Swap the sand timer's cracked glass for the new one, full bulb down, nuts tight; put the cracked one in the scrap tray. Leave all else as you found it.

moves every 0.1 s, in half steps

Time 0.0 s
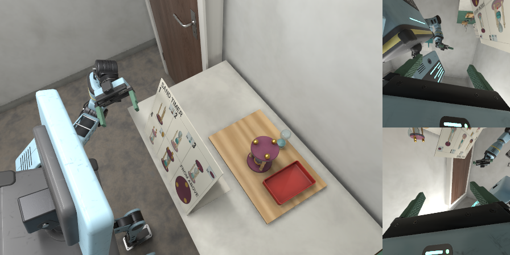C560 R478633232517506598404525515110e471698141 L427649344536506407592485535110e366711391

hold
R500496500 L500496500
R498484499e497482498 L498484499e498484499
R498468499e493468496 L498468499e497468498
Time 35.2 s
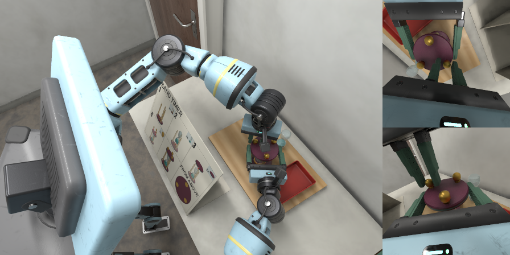C560 R547687331509514599600500491095e488685221 L539682333500600500409500541026e474616373

L500500500499618502500e502514505
L500500500498618499500
L500500500498618499500
L500502500500616500500e501508503
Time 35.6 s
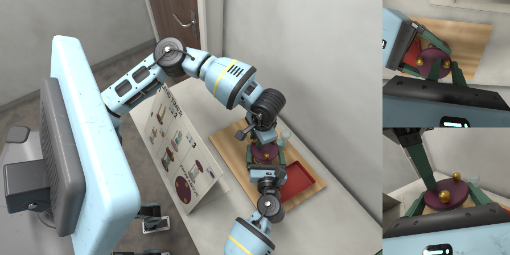C560 R547687331509514599600500491095e488685221 L539682333500600500475500597026e474620375

L500500500500616500500
L500500500500616500500
L500500500500618500500
L500500500498618499500
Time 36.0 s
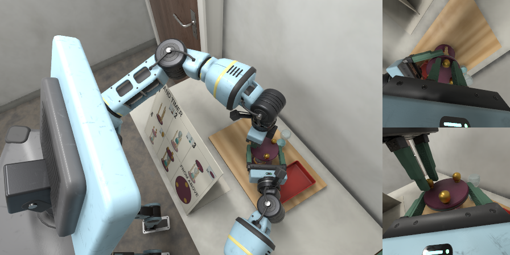C560 R547687331509514599600500491095e488685221 L539682333501600500559500581026e475622376

L500500500499618502500
L500500500499618502500e502508501
L501500498500618500500
L500500500498618499500
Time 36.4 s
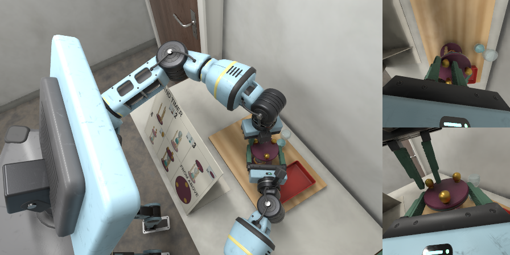C560 R547687331509514599600500491095e488685221 L539682332500600500600500504026e475625376

L500502500499618502500
L500500500500616500500e502508501
L500500500500616500500
L500498500500616500500
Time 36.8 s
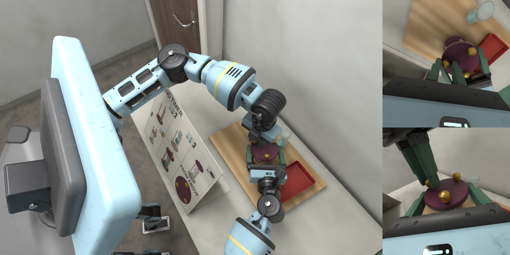C560 R547687331509514599600500491095e488685221 L539682333500600500566500425026e475627377

L500500500499616502500e500504500
L500500500499602502483
L500500500500518500500
L500500500500430500500
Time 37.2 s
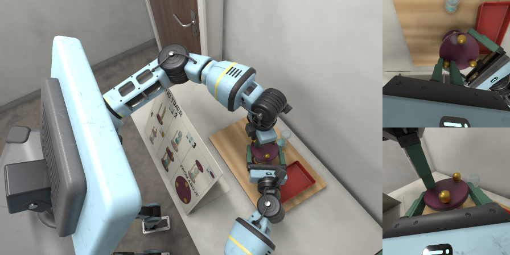C560 R547687331508514599600500491095e488685221 L539682333500600500534500406016e476628377

L500500500500390500500
L501500498500384500500e499486497
L501500498501382498500
L501502498503382499500
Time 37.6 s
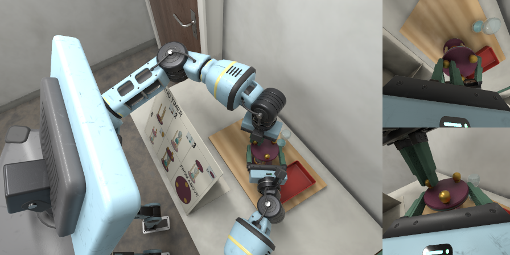C560 R547687330509514599600500491095e488685221 L539682333500600500594500467016e475626377

L501502498500382500500
L501502498500384500500e501490498
L501502498500384500500
L501500498501384498500
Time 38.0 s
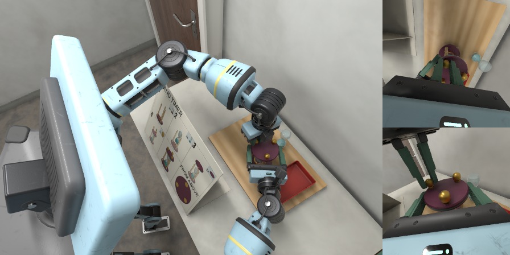C560 R547687330509514599600501491095e488685221 L538682333500600500590500543016e475624376

L501502498501384498500e497484496
L503502499500384500500
L503502499500382500500
L503502499503382499500
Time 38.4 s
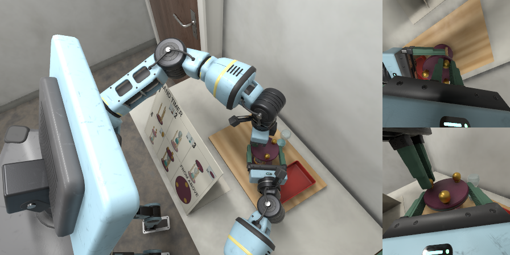C560 R547687330509514599600501491095e488685221 L538682333500600500513500599016e475622376

L503500499503382499500
L503500499501382498500e497480494
L502502501501382498500
L502502501503384499500
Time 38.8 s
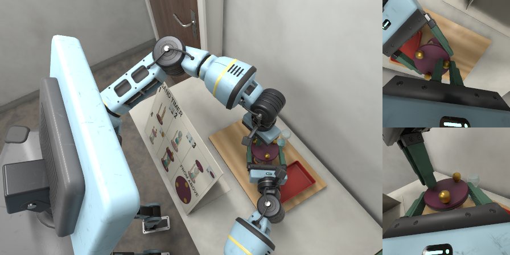C560 R547687330509514599600501491095e488685221 L538682332500600500430500572016e474618374

L502502501503384499500
L502502501502384501500
L501502503500384500500e499480488
L501502503501382498500
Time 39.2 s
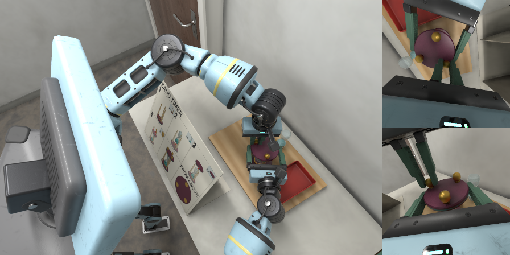C560 R547687331509514599600500491095e488685221 L539682333500600500400500491016e474615373

L499502502502382501500
L499500502502392501500
L500500500500432500500
L500498500500476500500
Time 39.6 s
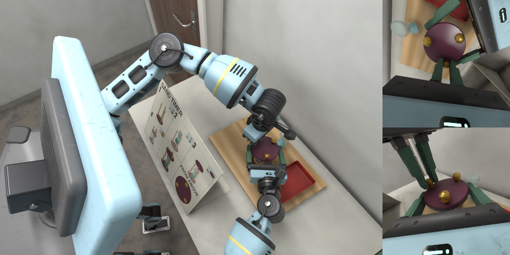C560 R547687331508514599600500491095e489685221 L539682333500600500425500434016e474612371

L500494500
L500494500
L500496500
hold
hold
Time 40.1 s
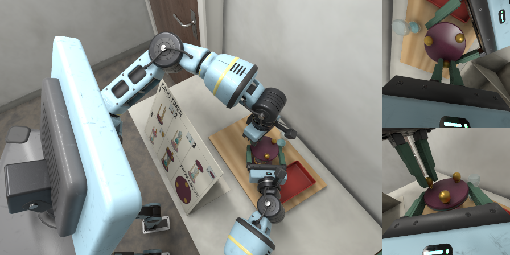C560 R547687331508514599600500491095e488685221 L539681333500600500425500434016e473611371

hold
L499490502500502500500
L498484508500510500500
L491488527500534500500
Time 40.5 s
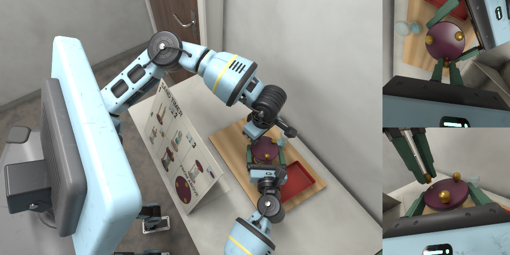C560 R547687331508514599600500491095e488685221 L538679334500600500421500439017e473611371

L481498549500560500500
L474506568500584500500e469536568
L470512579499598502500e463570584
L472516585499602502500e464580578
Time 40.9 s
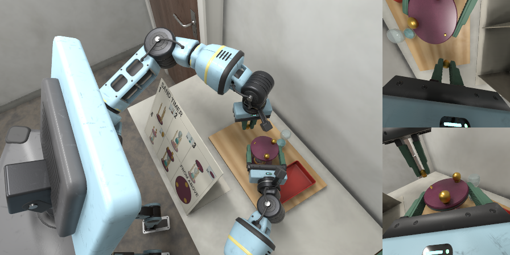C560 R547687331509514599600500491095e488685221 L533680347500600500400500490016e467619385

L473516583500600500500e458556564
L471518577500598500500e456530549
L471518577500598500500e455520544
L471522577500598500500e454522541
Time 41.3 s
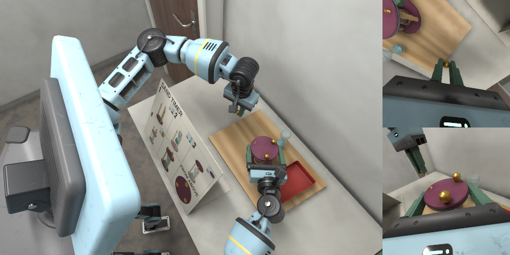C560 R547687331508514599600500491095e488685221 L526685367500600500427500568016e457628397

L473520574500596500500e455520535
L474522572500594500500e457518532
L474524572499594502500e459518526
L473524574499596502500e460516524
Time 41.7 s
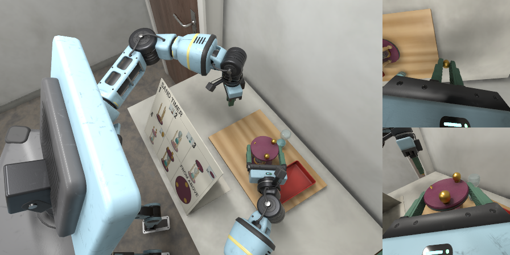C560 R547687331508514599600500491095e488685221 L520690383500600500490500600016e447632404

L474526572500594500500
L472528571500594500500
L473528569500594500500
L476530569498594499500
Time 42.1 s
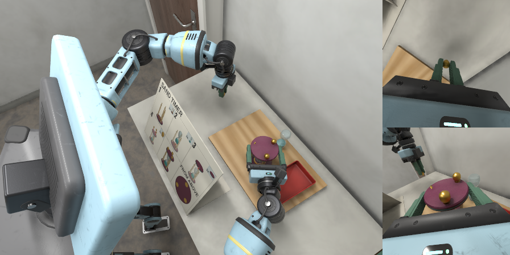C560 R547687331508514599600500491095e488685221 L514696399500600500558500581016e439637409

L477532567500592500500
L477536567500592500500
L476542564500594500500
L479548559500594500500e486510506
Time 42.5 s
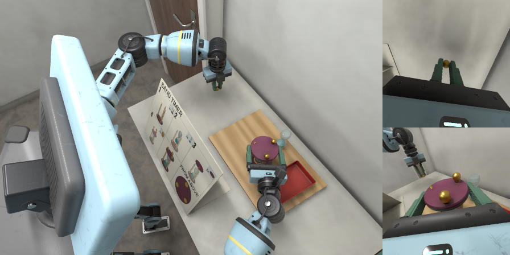C560 R547687331508514599600500491095e488685221 L509705413500600500597500524016e433641412

L481558549500594500500e494510503
L487560534500584500500
L493548519500550500500
L499528506500520500500
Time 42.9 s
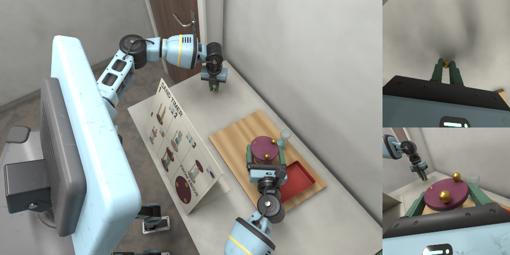C560 R547687331508514599600500491095e488685221 L507716420500600500597500475016e432643412

L500514500
L501504498500502500500
hold
hold
L500500500
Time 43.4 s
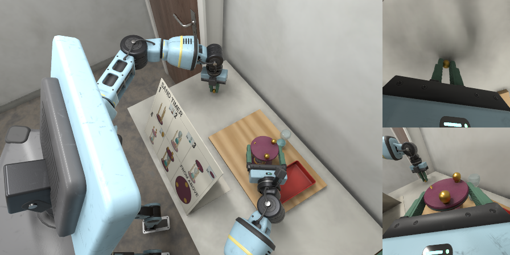C560 R547687331508514599600500491095e488685221 L507717420500600500596500474016e432644412

L500504500
L500508500
L500510500
L500510500
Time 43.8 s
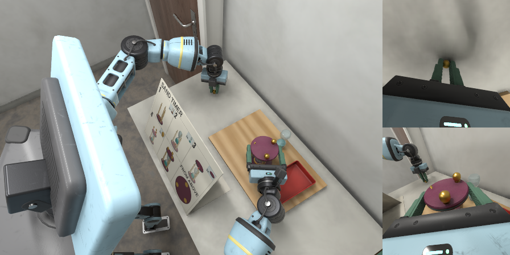C560 R547687331508514599600500491095e488685221 L507719420500600500596500474016e433644412

L498510499
L497510501
L500500500
hold
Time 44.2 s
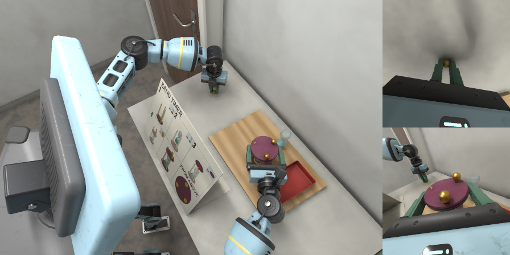C560 R547687331508514599600500491095e488685221 L507719420500600500597500474016e433644412

L500500500
hold
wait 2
L500500500500500500514
hold
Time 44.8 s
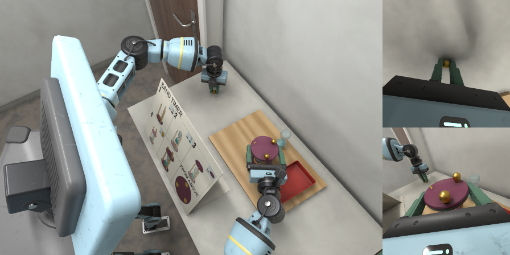C560 R547687331508514599600500491095e488685221 L507719420500600500597500474024e433644412

hold
hold
L499492502
L499480502
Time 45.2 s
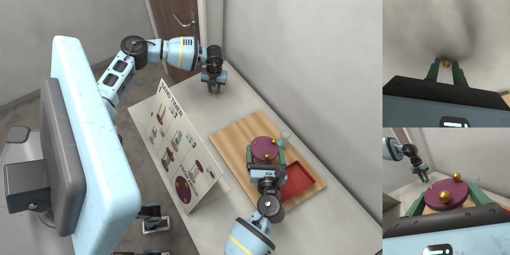C560 R547687331508514599600500491095e488685221 L507718420500600500597500474030e433644412

L504458493500508500500
L508434480500520500500
L516426461500532500500
L524428436500540500500
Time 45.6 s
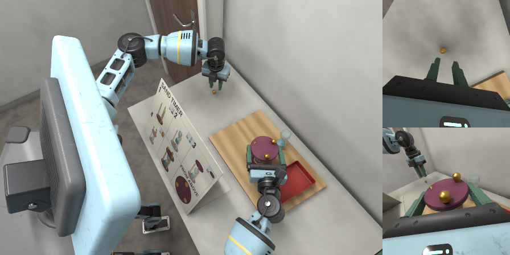C560 R547687331508514599600500491095e488685221 L509704414500600500590500457030e432641412

L533436420500544500500
L534444412500546500500
L536452408500546500500e546474481
L537458407500546500500
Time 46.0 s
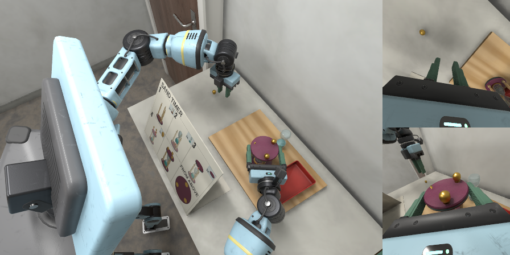C560 R547687331508514599600500491095e489685221 L517692394500600501570500428030e440637409

L536460404499544502500
L537462402497544501500
L539466403498546499500
L539470403500546500500
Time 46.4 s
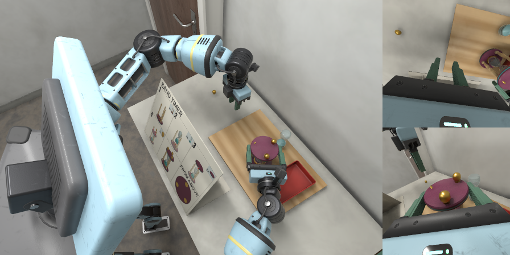C560 R547687331508514599600500491095e489685220 L525684372500600500541500409030e452633402

L537472402500544500500e562478451
L537472402500544500500e559478447
L540474401498544499500e556484444
L539478399498544499500e557486437
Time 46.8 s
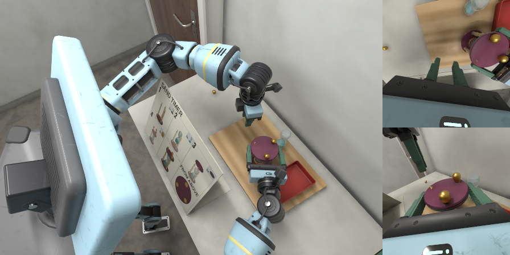C560 R547687331508514599600500491095e488685221 L534678350500600500508500400030e465629390

L540476401500544500500
L540478401500546500500
L536484404500544500500
L535488410500540500500
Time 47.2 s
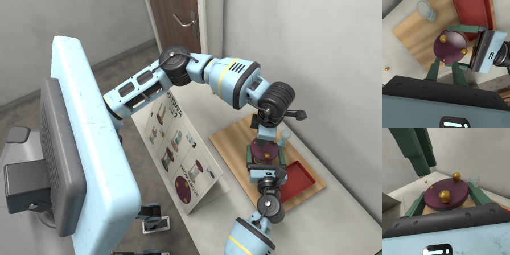C560 R547687331508514599600500491095e488685221 L542673328500600500474500404030e477626373

L529492427498532499500
L519498451498522499500
L510502476501512498500
hold
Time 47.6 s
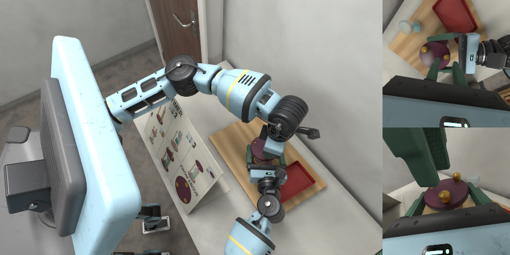C560 R547687331508514599600500491095e488685221 L546673319500600500460500408030e482626363

L501500498500500500500
hold
hold
L498510499
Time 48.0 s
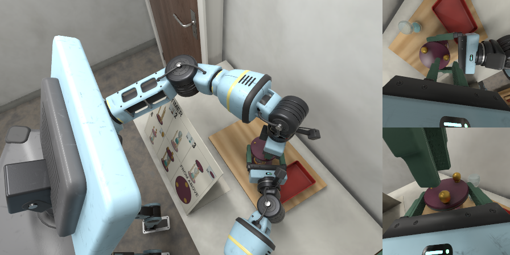C560 R547687331508514599600500491095e488685221 L546673319500600500460500408030e483626362

L498520499
L500534500
L500542500
L499538502
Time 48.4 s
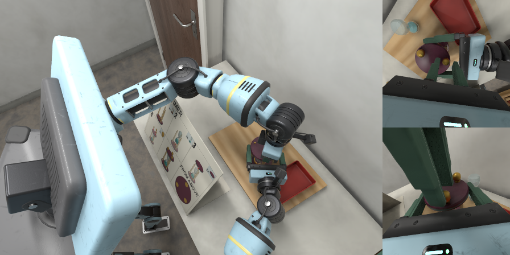C560 R547687331508514599600500491095e488685221 L546681319500600500460500408030e483630363

L500526500500492500480
L500512500500452500500e496496503
L500504500500410500500e497490501
L498500499500392500500
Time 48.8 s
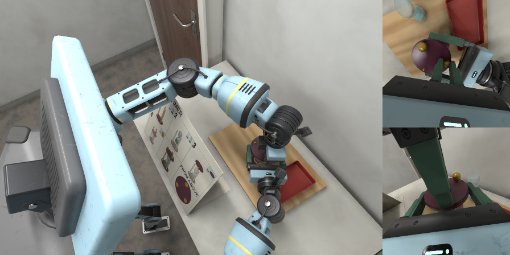C560 R547687331508514599600500491095e488685221 L546683319500600500505500400016e483630364

L498500499500388500500
L500502500500388500500
L500502500502388501490
L500502500502386501500e501488494
